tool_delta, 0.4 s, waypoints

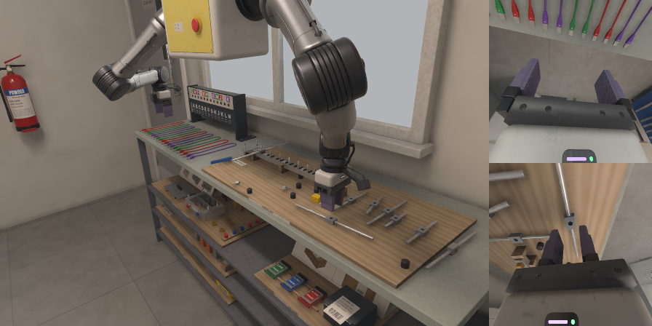R 212 461 792, 0 100 0, -75 0 -66, 30. L -404 346 1522, 0 100 0, 60 0 -80, 94. Base. Camera 1337, -2 38 92, 100 6 0

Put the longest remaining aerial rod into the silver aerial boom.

R499500546500500501500 L500500500 B500500500
